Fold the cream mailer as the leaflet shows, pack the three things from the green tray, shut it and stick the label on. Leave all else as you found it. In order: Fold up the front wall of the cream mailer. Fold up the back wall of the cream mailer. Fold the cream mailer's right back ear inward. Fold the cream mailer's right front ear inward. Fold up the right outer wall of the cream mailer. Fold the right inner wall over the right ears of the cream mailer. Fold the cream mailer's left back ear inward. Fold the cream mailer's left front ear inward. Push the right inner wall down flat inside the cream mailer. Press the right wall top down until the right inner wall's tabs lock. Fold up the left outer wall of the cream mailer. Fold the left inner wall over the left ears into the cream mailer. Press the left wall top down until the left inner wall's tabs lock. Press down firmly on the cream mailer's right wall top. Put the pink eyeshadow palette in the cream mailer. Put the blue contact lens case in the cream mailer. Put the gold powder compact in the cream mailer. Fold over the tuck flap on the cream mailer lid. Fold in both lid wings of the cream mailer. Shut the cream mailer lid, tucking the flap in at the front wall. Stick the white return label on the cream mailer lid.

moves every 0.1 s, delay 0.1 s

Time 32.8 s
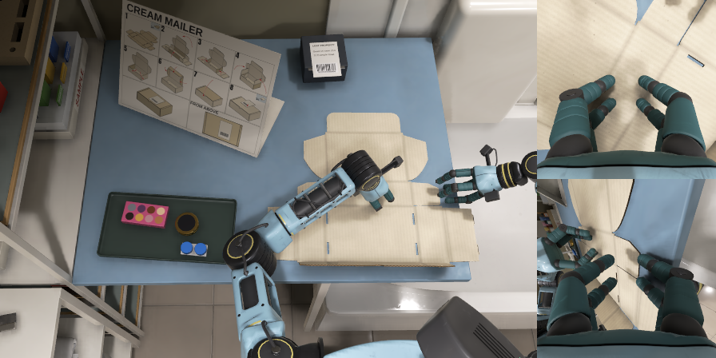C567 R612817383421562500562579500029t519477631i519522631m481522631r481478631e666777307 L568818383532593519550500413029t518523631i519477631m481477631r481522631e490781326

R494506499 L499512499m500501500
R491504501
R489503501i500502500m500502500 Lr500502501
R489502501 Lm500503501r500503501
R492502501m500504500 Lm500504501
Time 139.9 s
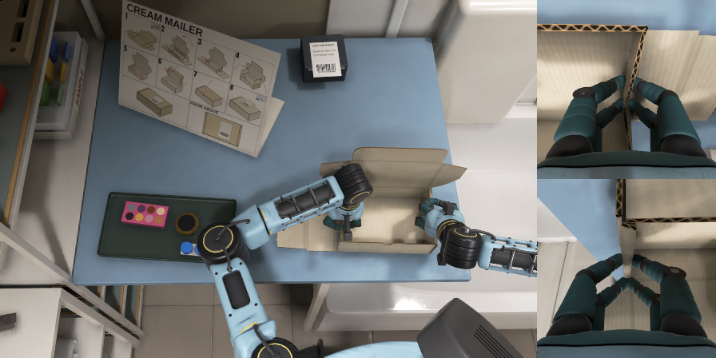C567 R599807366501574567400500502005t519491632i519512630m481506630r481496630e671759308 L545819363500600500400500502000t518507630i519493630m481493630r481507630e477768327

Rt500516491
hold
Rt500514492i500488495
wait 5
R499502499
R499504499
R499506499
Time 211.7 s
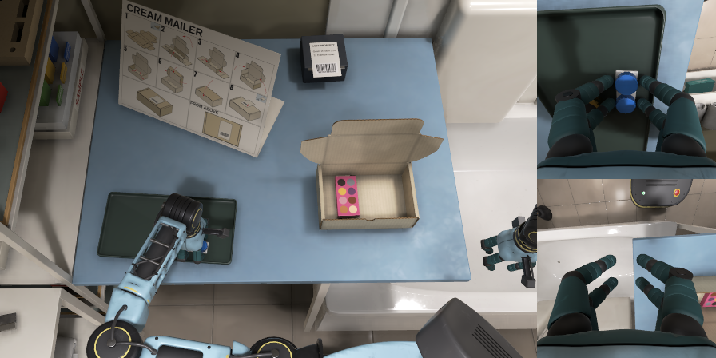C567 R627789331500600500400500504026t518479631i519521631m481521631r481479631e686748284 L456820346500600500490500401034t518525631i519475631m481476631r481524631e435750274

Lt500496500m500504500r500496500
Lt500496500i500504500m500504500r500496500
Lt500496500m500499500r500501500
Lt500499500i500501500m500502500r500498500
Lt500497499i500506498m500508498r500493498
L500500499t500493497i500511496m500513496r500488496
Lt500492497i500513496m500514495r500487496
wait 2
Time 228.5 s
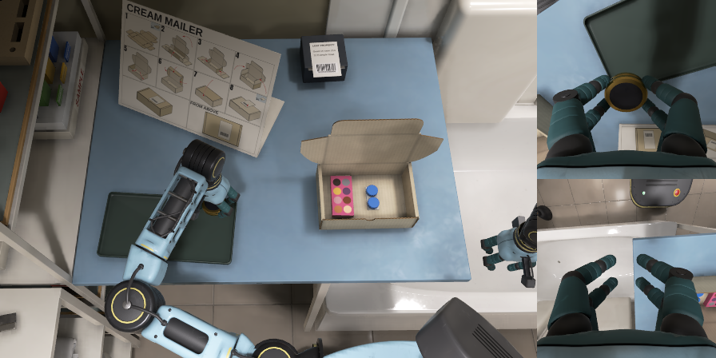C567 R627789331500600500400500504026t518479631i519521631m481521631r481479631e686748284 L471796365499600500408500540039t519527630i519472631m481470631r481529631e441751295

L562500506500518499500
L563500506500518499500e524501534
L562499506500518499500
L562499506501518500500
L562499506501518499500
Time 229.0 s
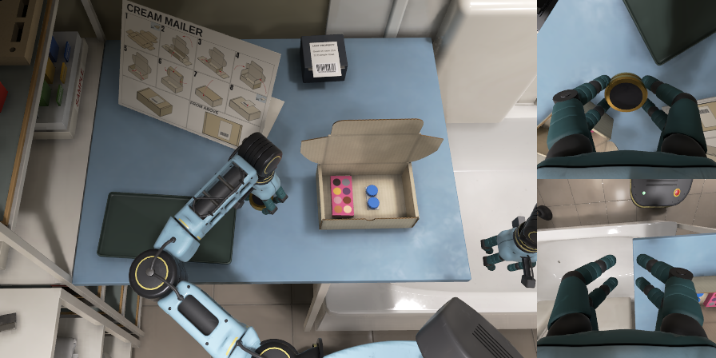C567 R627789331500600500400500504026t518479631i519521631m481521631r481479631e686748284 L498796369500600500423500564039t519527630i519472631m481470631r481529631e451752310

L562499506500518499500
L562499507500518499500
L562499507500518500500
L562499506501518500500e548497527
L562498506501517499500e549496523
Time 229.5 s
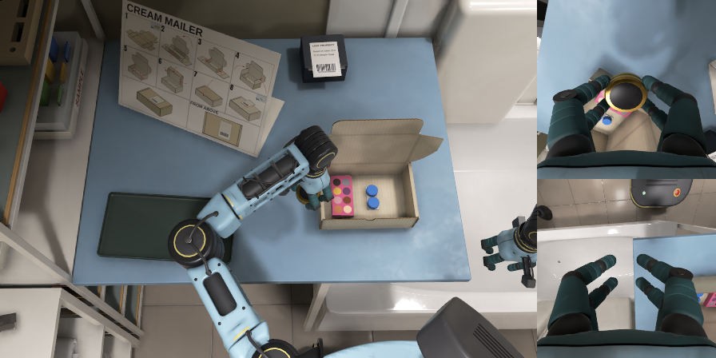C567 R628789331500600500400500504026t518479631i519521631m481521631r481479631e686748284 L526796372499600499444500583039t519527630i519472631m481470631r481529631e468753325

L561499506501517499500e550496519
L561499506501518499500e553495516
L561499507501518499500
L561499507501518499500
L559500506501518499500
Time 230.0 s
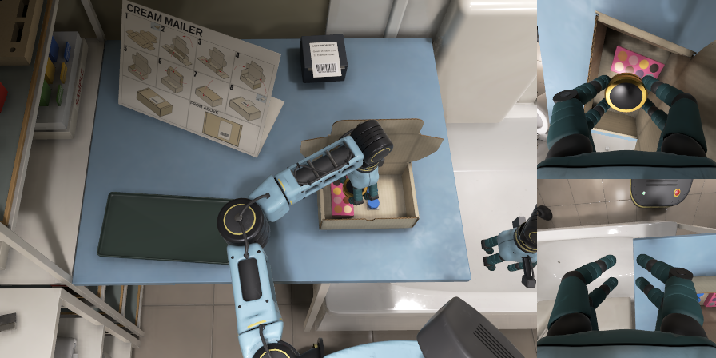C567 R628789331500600500400500504026t518479631i519521631m481521631r481479631e686748284 L554796376499600499468500595039t519527630i519472631m481470631r481529631e491751334

L554504505501518499500
L546510505501518499500
L532512504501514499500
L517508502501508499500
hold
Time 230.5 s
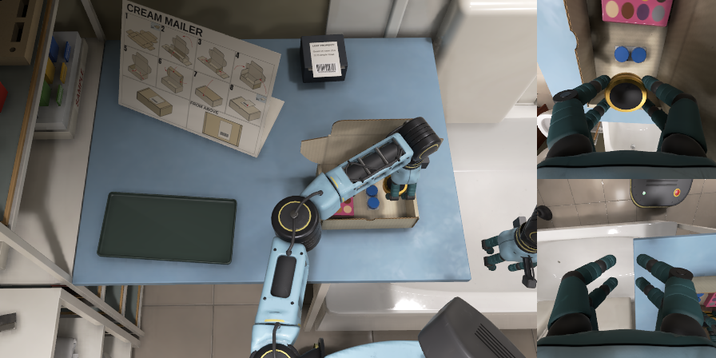C567 R628789331500600500400500504026t518479631i519521631m481521631r481479631e686748284 L577799379500600499495501600039t519527630i519472631m481470631r481529631e515751334

hold
hold
hold
hold
hold
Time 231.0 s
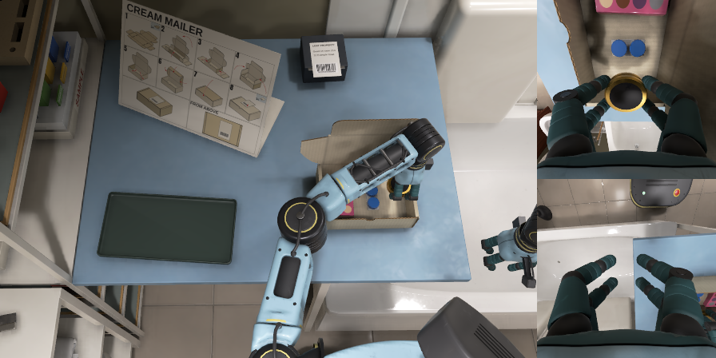C567 R628789331500600500400500504026t518479631i519521631m481521631r481479631e686748284 L578800379500600500497500600039t519527630i519472631m481470631r481529631e517751334

L497499499
hold
hold
hold
hold
L499512499
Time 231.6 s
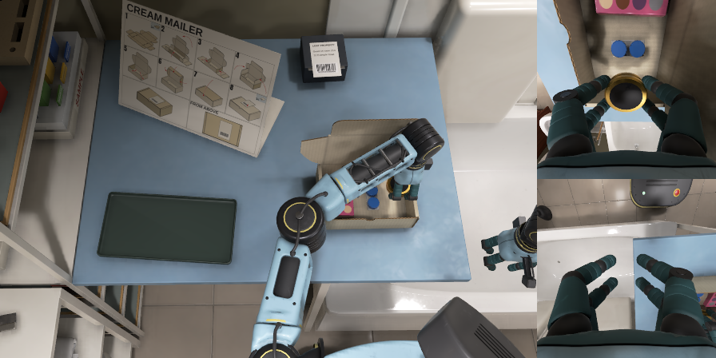C567 R628789331500600500400500504026t518479631i519521631m481521631r481479631e686748284 L578800379500600500497500600039t519527630i519472631m481470631r481529631e516751334

L499525499500501500500
L499534499
L499535499
L499532498
L498527498
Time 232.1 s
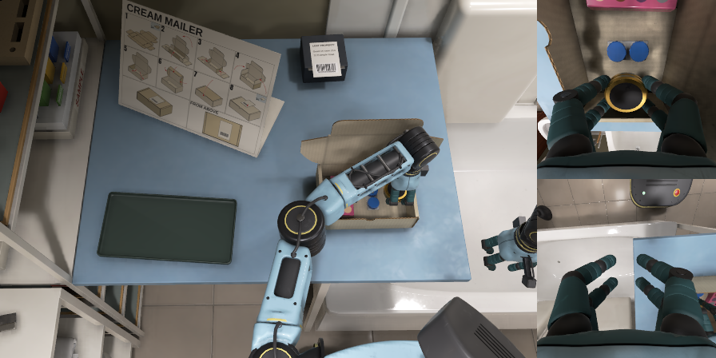C567 R628789331500600500400500504026t518479631i519521631m481521631r481479631e686748284 L578810380500600500498500600039t519527630i519472631m481470631r481529631e517756333

L498520499e501507498
L499515499e504504499
L499510499
hold
L499502499
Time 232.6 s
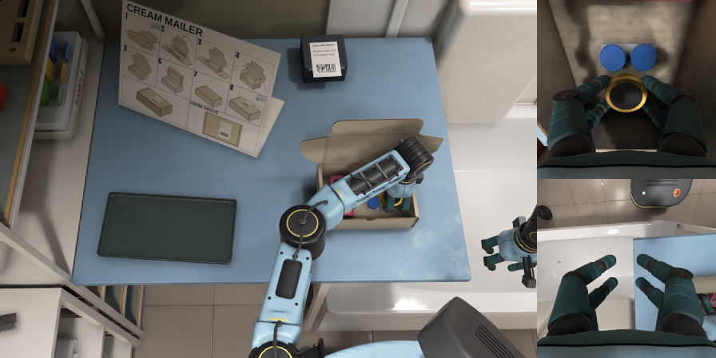C567 R628789331500600500400500504026t518479631i519521631m481521631r481479631e686748284 L578819379500600500498500600039t519527630i519472631m481470631r481529631e517760333

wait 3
Lt500496500i500506499m500507499r500493499
Lt500499500i500499500m500499500r500499500
Lt500502500i500498500m500498500r500502500
Lt500504500i500496500m500496500r500504500
Lt500510500i500492500m500492500r500509500
Lt500510500i500492500m500492500r500509500
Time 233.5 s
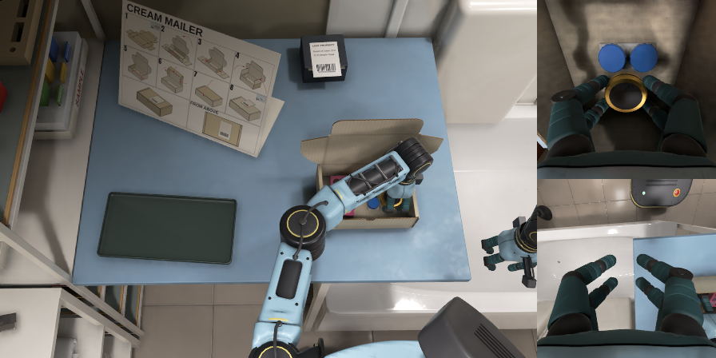C567 R628789331500600500400500504026t518479631i519521631m481521631r481479631e686748284 L578820380500600500498500600044t519529631i519469631m481468631r481531631e517760333

Lt500506500i500495500m500496500r500505500
hold
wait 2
L499498499
L499495499
L499486498
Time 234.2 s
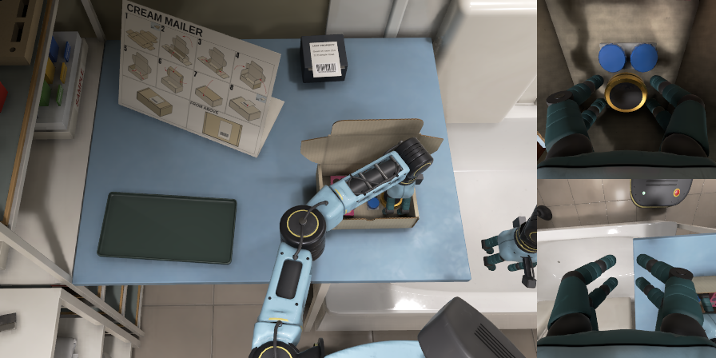C567 R628789331500600500400500504026t518479631i519521631m481521631r481479631e686748284 L578820380500600500498500600059t519538631i519463631m481461631r481538631e517760333

L499472498
L499457499
L498446499
L498445499
L499454499
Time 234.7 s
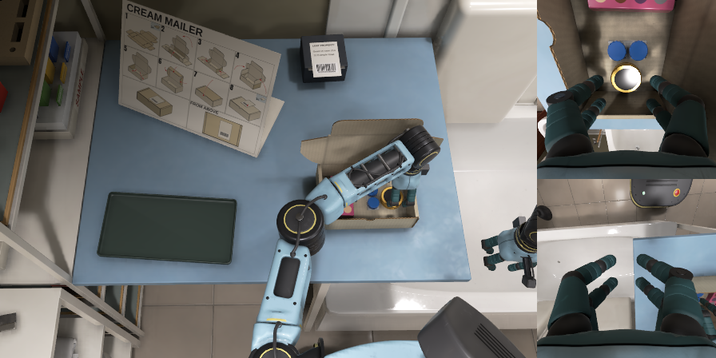C567 R628789331500600500400500504026t518479631i519521631m481521631r481479631e686748284 L578804379500600500498500600059t519538631i519463631m481461631r481538631e516755334

L499469499
L499484499
hold
hold
hold
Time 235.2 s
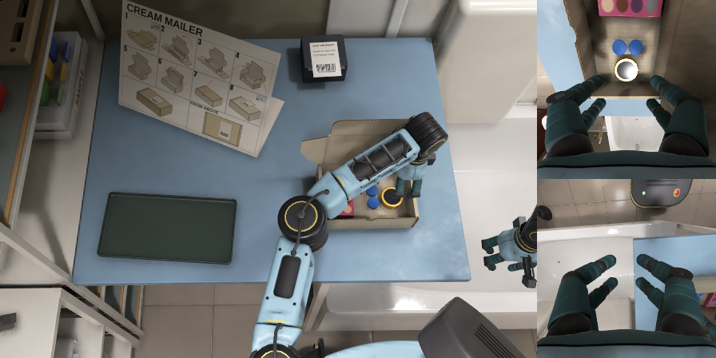C567 R628789331500600500400500504026t518479631i519521631m481521631r481479631e686748284 L578794380500600500498500600059t519538631i519463631m481461631r481538631e517749334

R499499499 L499499498
R499495499e500495500 L499495498e501492500
R499488499e500488500 L499488499e501485500
R499480499e500479500 L498480499e501478500
R499473499e500473500 L498472499e502473500
R499467499e500470501 L499467498e502469499
R499464499e499470502 L499464499e503468499
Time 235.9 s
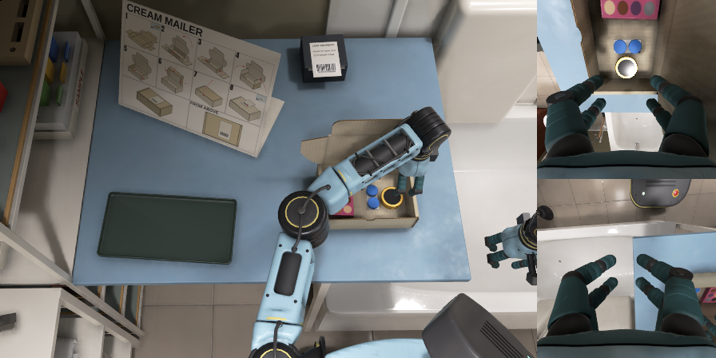C567 R628783331500600500400500504026t518479631i519521631m481521631r481479631e687741284 L578788379500600500498500600059t519538631i519463631m481461631r481538631e517742334

R499468499e499473502 L499468499e503472499
R499475499e500477501 L499475499e502477499
R499477499e500478501 L499477498e502478500
R499476499e500476500 L499476498e501476500
R499474499e500474500 L498475498e501474500
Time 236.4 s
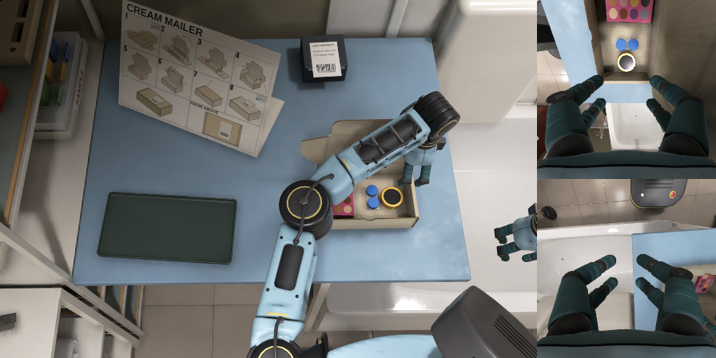C567 R628770331500600500400500504026t518479631i519521631m481521631r481479631e686730284 L578775379500600500498500600059t519538631i519463631m481461631r481538631e517730334

R498478498e500476500 L498478499e501477500
R498484498e500480500 L498484499e502481500
hold
hold
hold
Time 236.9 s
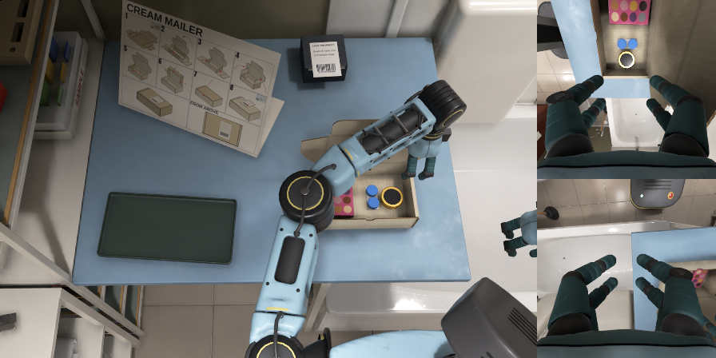C567 R628762331500600500400500504026t518479631i519521631m481521631r481479631e686720284 L578766379500600500498500600059t519538631i519463631m481461631r481538631e517720334

hold
hold
hold
R499499499 B497499507
B492496518
B490494524
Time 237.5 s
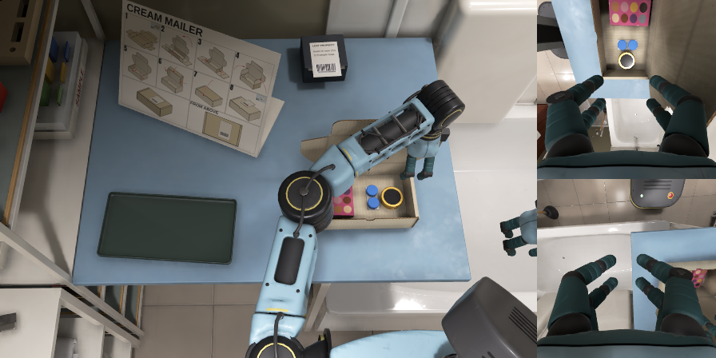C567 R627762331500600500400500502026t518479631i519521631m481521631r481479631e686720284 L577767379500600500497500600059t519538631i519463631m481461631r481538631e516720333

B493496517
hold
hold
hold
hold
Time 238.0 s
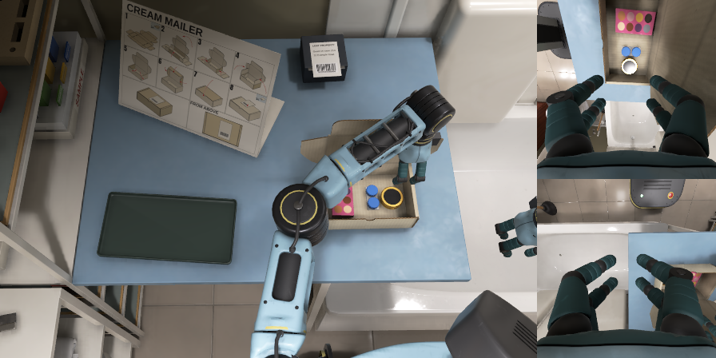C567 R625762331500600500400500498025t518479631i519521631m481521631r481479631e686720287 L573766377500600500493500600059t519538631i519463631m481461631r481538631e514720328

hold
hold
hold
hold
hold
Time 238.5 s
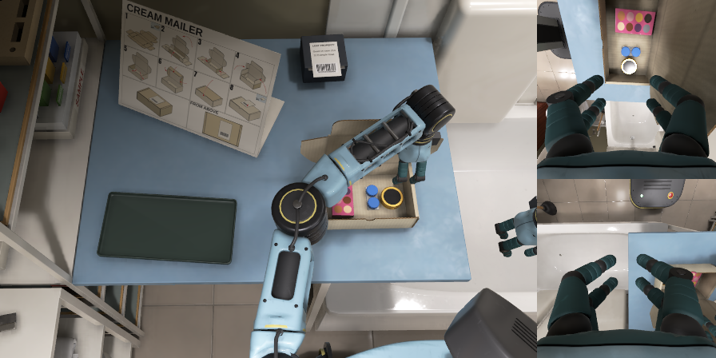C567 R625762331500600500400500498025t518479631i519521631m481521631r481479631e686720287 L573766377500600500493500600059t519538631i519463631m481461631r481538631e514720328

hold
L499499498
hold
R500500504502501500500 L503501495503501501500t500495500i500505500m500505500r500495500
R503505527510506499500 L520508481516503504500
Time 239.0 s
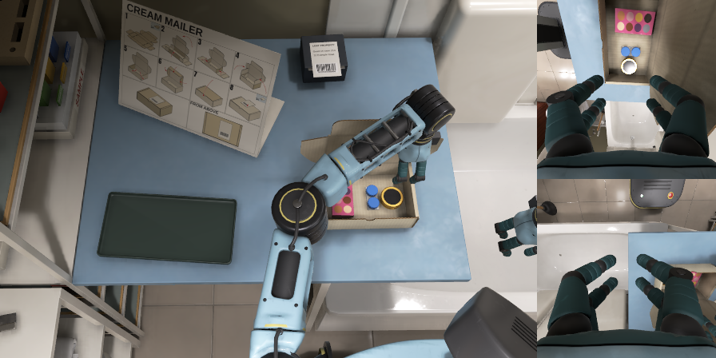C567 R625762331500600500400500498025t518479631i519521631m481521631r481479631e686720287 L573766377500600500493500600059t519538631i519463631m481462631r481538631e514720328

R507511552519510498500 L539511466528504504500t500495500i500505500m500505500r500495500
R514514570525513496500 L551501457535499496500t500495500i500505500m500505500r500495500
R519514576527512495500 L553486456534493484500t500495500i500504500m500505500r500495500
R524512578528511493500 L544471460528487473500t500497500i500505500m500505500r500495500
R527510578529510490500e493506515 L532462466519483466500t500490498i500516496m500517496r500483496
